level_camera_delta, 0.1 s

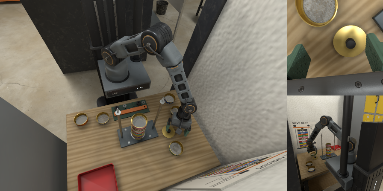R 242 720 271, -10 94 -34, -97 -1 25, 94. Base. Camera 807, 6 82 57, 100 -8 0

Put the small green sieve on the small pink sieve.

R516521468496504500500 B500500500
